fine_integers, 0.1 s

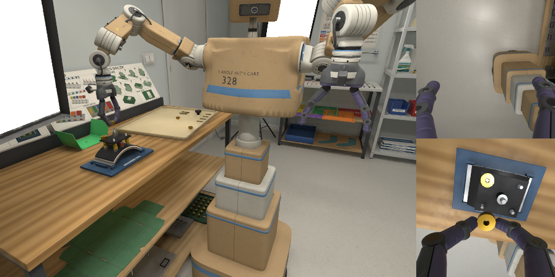R 402 -451 194, 0 1 -100, -99 -15 0, 21, tips 0 -18 146, 0 19 146. L 389 332 285, 0 0 -100, 0 -100 0, 126, tips 0 75 146, 0 -74 147. Base. Camera 1048 305 485, -83 -41 -38, -44 90 -2
40164,-45082,19395,-23830,20409,47,2079,0,-1794,14622,0,1945,14645,38877,33246,28455,31411,8,-46,12610,0,7455,14602,0,-7402,14656,0,0,0

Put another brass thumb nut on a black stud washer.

40541,-44818,17956,-23824,20412,45,577,0,-1217,14452,0,1082,14396,38838,33252,28481,31406,9,-30,12610,0,7456,14602,0,-7402,14656,8,0,0
